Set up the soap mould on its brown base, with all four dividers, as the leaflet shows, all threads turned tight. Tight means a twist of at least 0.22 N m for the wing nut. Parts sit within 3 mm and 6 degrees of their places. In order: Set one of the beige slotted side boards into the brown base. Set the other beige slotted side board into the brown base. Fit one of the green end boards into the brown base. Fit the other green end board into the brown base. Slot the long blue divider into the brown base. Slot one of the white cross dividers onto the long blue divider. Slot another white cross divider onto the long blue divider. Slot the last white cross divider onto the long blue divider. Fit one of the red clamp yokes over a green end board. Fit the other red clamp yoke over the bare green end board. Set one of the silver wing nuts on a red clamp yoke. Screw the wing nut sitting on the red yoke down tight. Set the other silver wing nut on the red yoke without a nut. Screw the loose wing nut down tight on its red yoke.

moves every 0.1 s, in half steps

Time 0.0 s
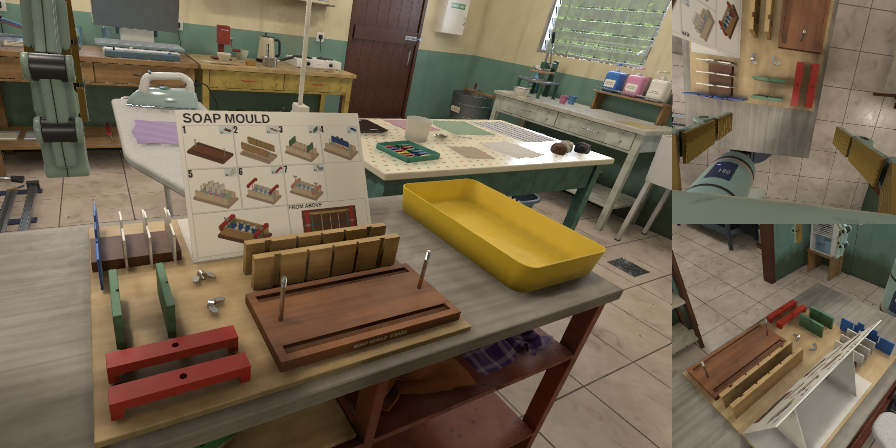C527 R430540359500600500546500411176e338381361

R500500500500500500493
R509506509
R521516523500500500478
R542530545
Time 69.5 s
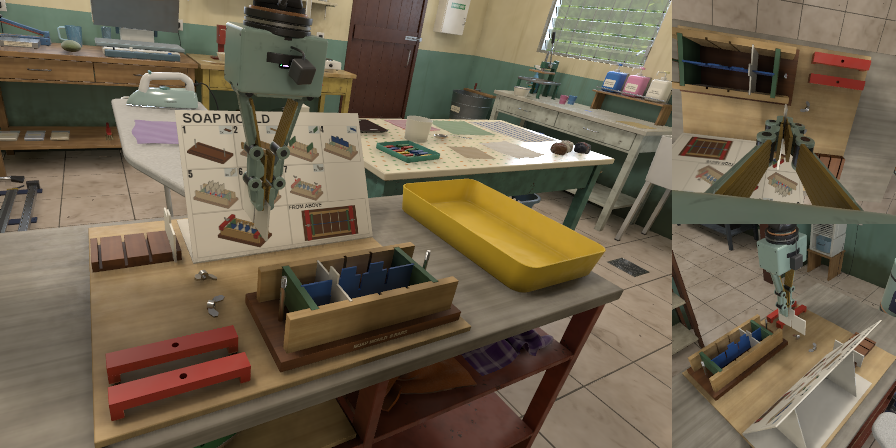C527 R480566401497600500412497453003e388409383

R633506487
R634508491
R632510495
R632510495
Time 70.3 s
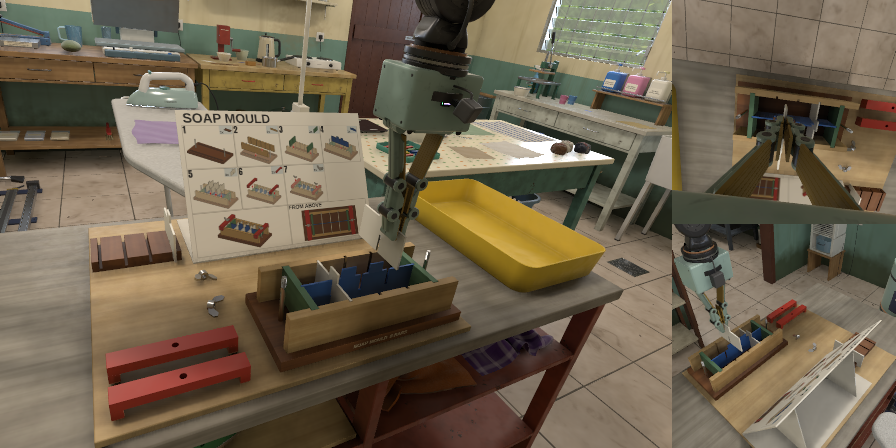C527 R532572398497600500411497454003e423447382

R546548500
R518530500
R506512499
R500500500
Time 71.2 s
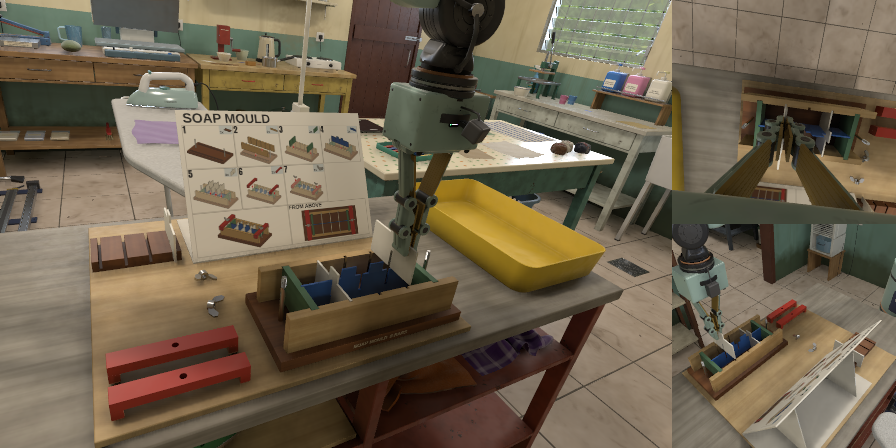C527 R536577398500600500411500454003e426452382

R500510502
R500510500
R500510500
R500510500
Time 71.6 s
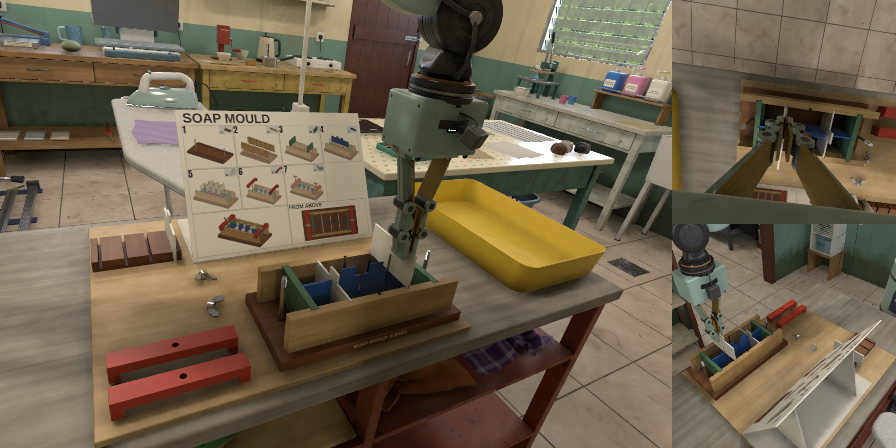C527 R536580398500600500411500454003e427453382

R500510500
R500512500
R500510500
R500510500
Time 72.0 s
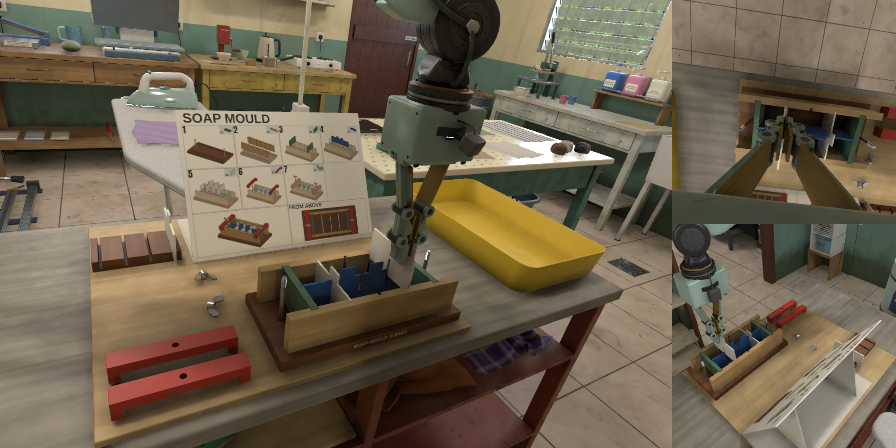C527 R536582398500600500411500454003e427454382

R500510500
R500512500
R500510500
R500510500
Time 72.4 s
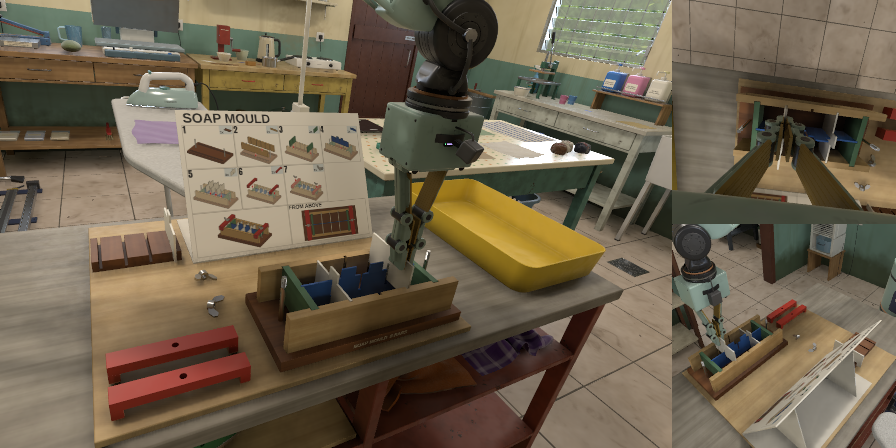C527 R536584398500600500411500454003e428455382

R500510500
R500512500
R500512500
R500510500
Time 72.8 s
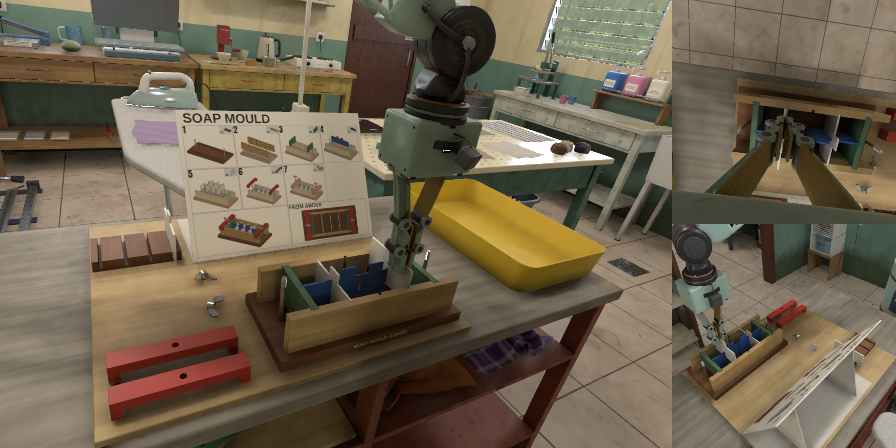C527 R536587398500600500411500454003e428456382

R500510500
R500510500
R500512500
R500512500
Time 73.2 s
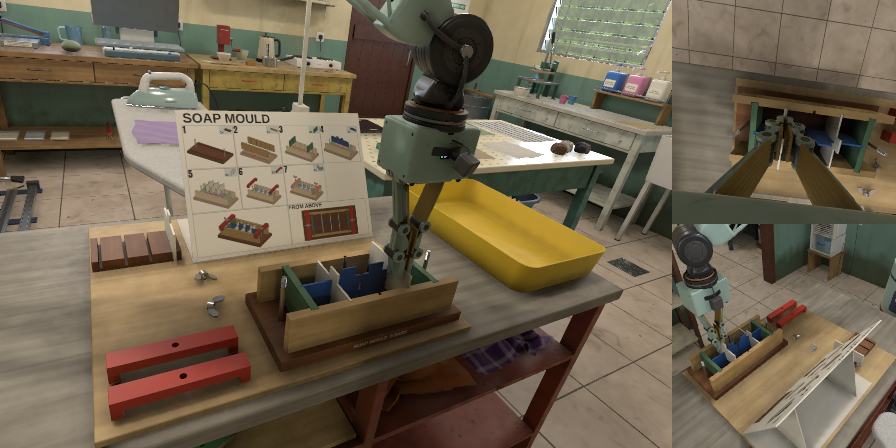C527 R536589398500600500411500454003e429457383

R500512500
R500510500
R500510500
R500510500
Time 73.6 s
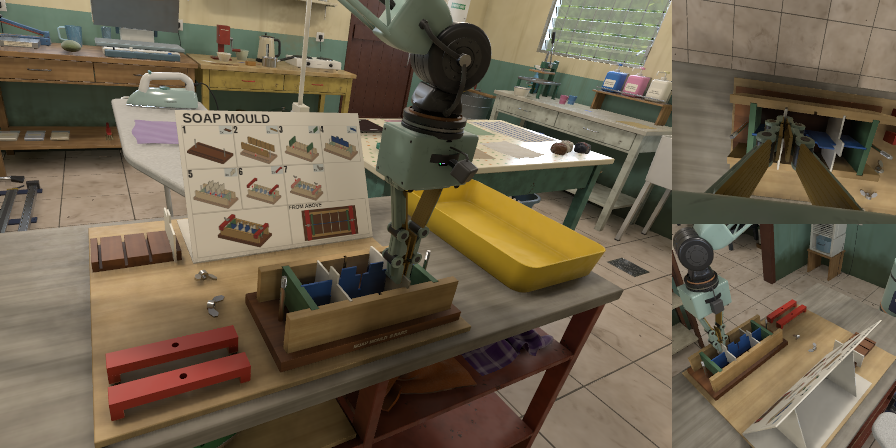C527 R536591398500600500411500454003e430458383

R500510500
R500510500
R502510500
R502510500
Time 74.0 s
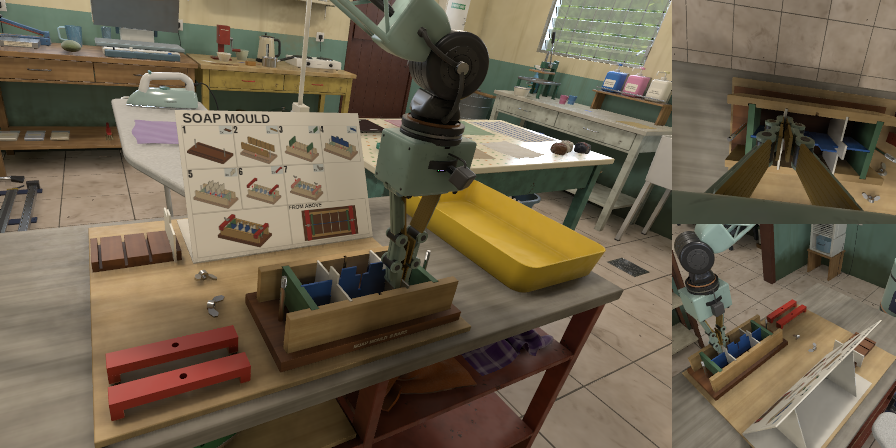C527 R536594398500600500411500454003e430459383

R500508500
hold
hold
R500502500498500500512
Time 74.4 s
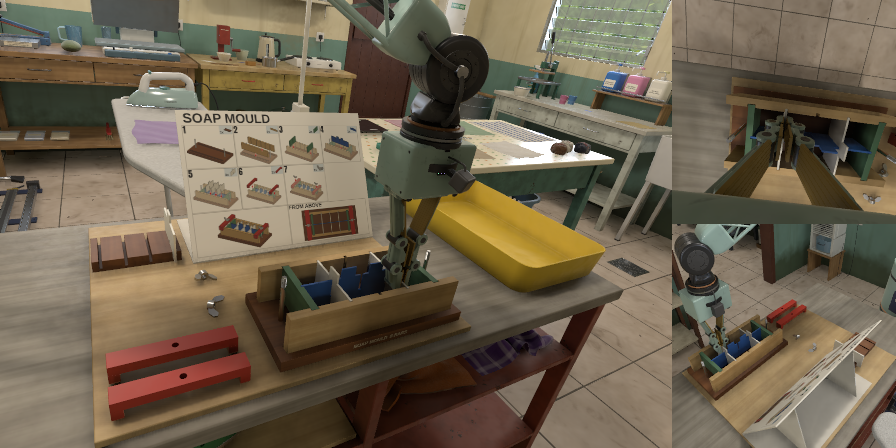C527 R536594398500600501411500453003e430460382

hold
hold
hold
R500496500
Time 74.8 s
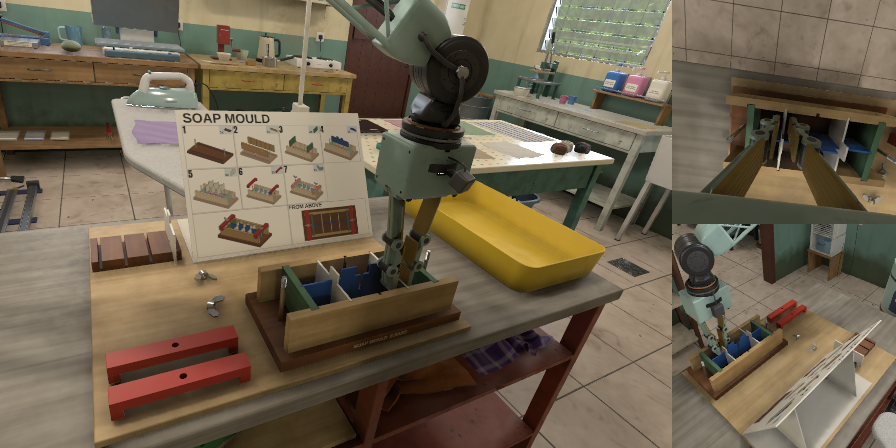C527 R536595398500600500412500453018e431460383

R500476500
R498452500
R490428499
R476418499
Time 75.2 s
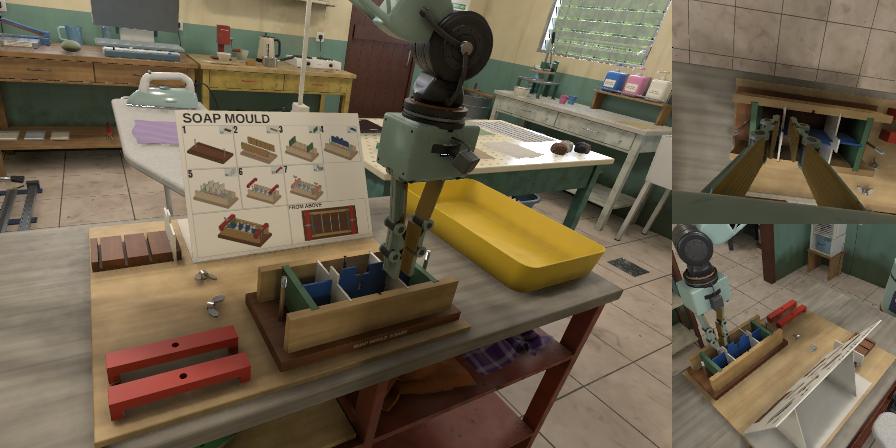C527 R535586398500600500412500453018e428455382

R441424498502500502500
R409442496504500503500
R388468492507500505500
R380488495509500509500
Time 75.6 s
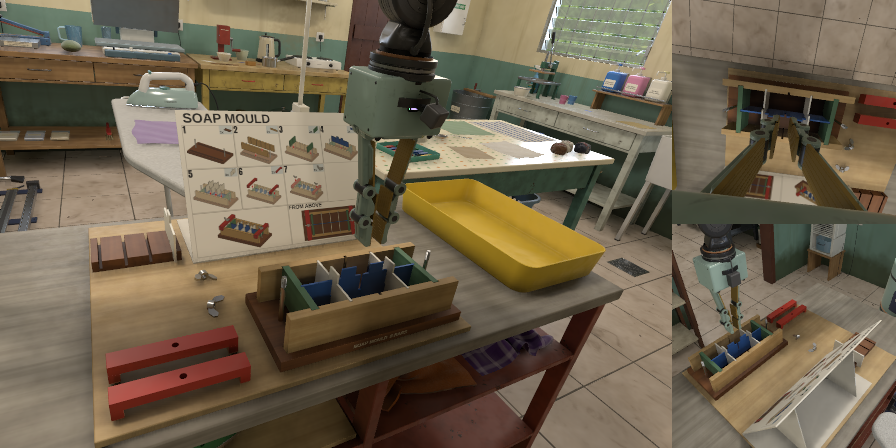C527 R522574398501600502412502453018e414435380

R376502506511500511500
R377506516511500511500
R378510524514500512500
R381512532514500514500
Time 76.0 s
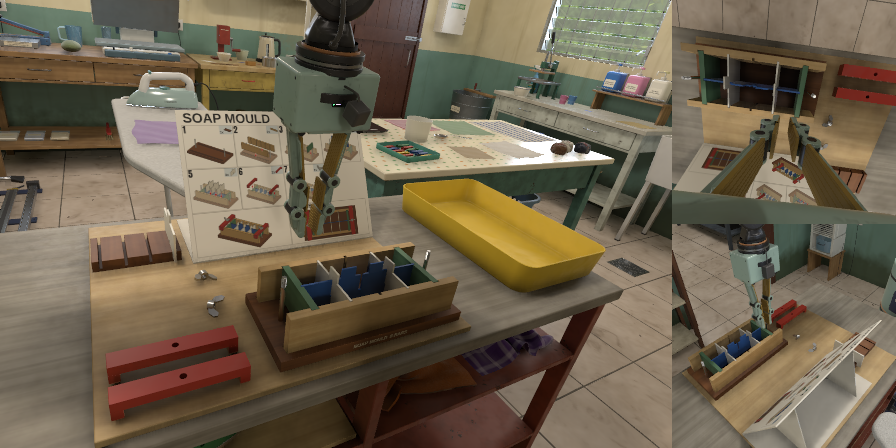C527 R492574401497599511411503454018e401420378

R382514538514500514500
R383514544514498512500
R385516547516498512500
R388518551516500512500
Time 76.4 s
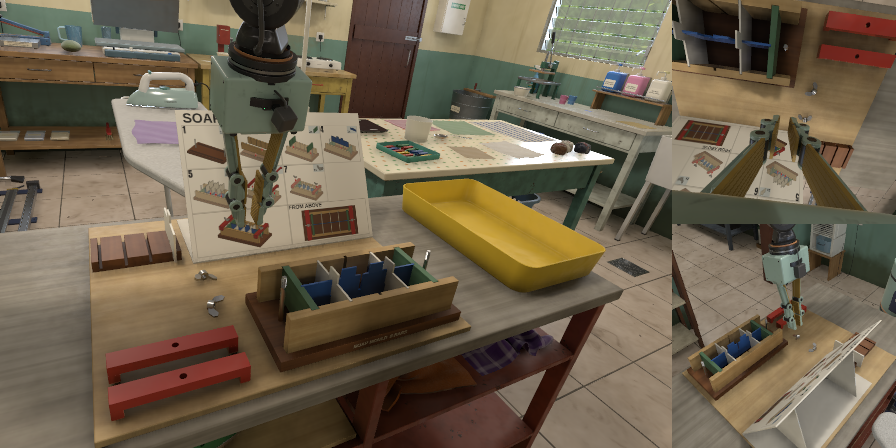C527 R467577409492598521411502454018e391412378

R388520551514500512500
R388518551511500511500
R392520550511500509500
R397524548509498509500
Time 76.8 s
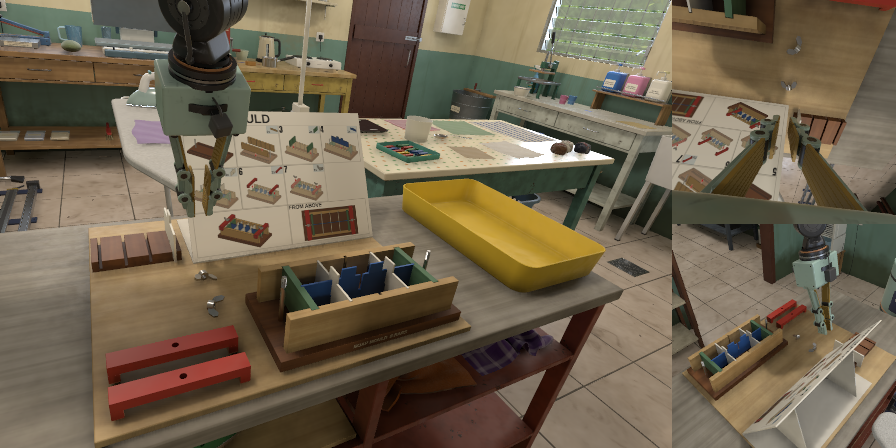C527 R443581420488595528411502455018e384406382

R422530536
R450530523
R477518511
R492506503
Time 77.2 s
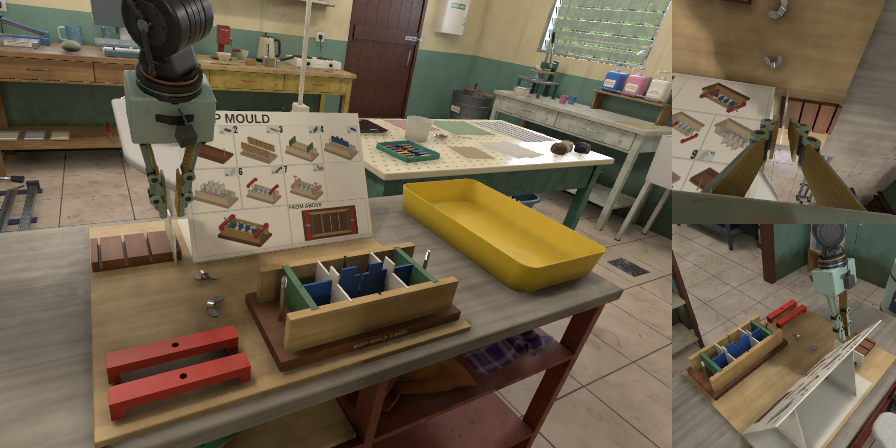C527 R432586425486594530411501454018e383406385

hold
R500502500
hold
hold
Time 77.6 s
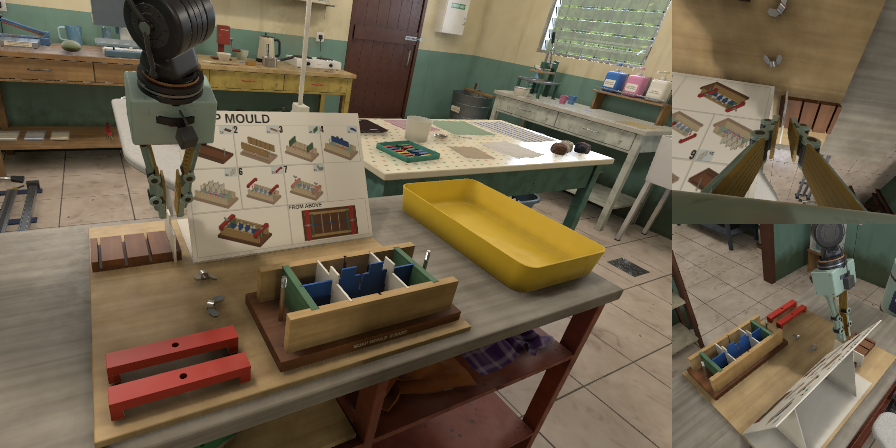C527 R431587426485594530411500454018e384407385

R500518500
R502536500500500502500
R502544502
R500538500
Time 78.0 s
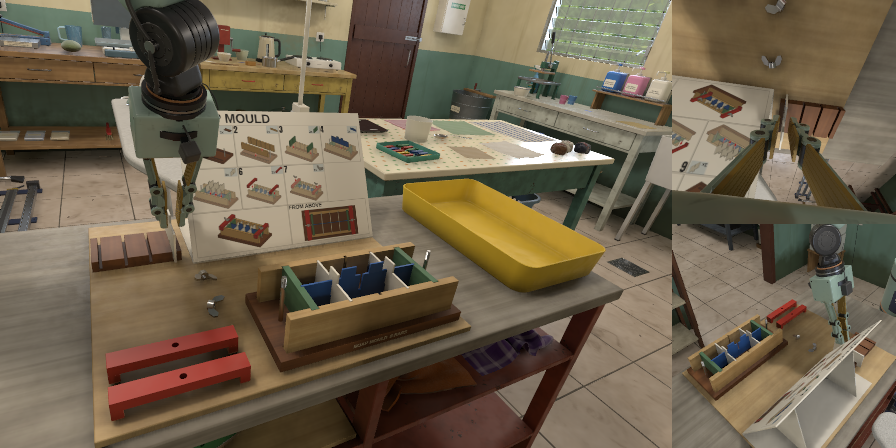C527 R432592426484594530411499454018e389411386

R498534500
R502530500
R500518500
hold
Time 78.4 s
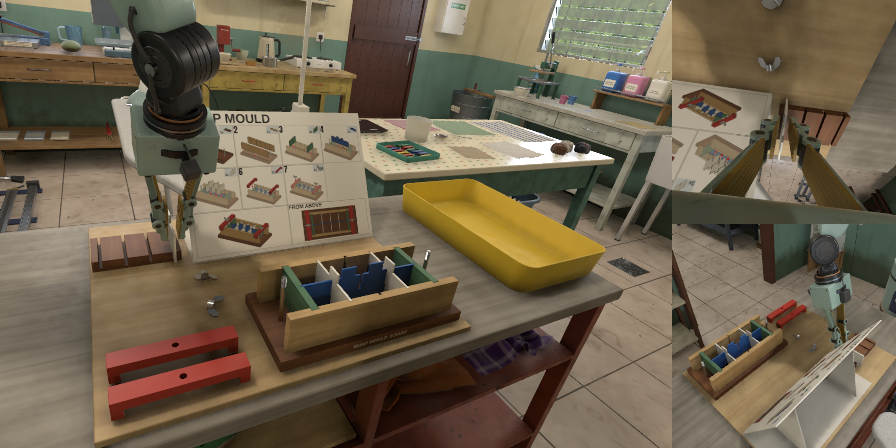C527 R431599426483594530411499453018e393414387

hold
R500500500500500498482
hold
hold
